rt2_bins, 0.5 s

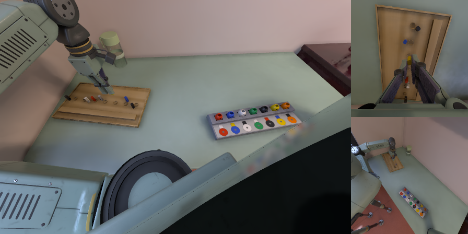R 646 52 101, 1 0 -100, -89 46 -1, 9. Base. Head -27 57. Camera 218 -31 428, 48 -24 -84, -45 -89 0

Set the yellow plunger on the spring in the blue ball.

0 76 59 135 129 128 137 254 128 128 128 128 128
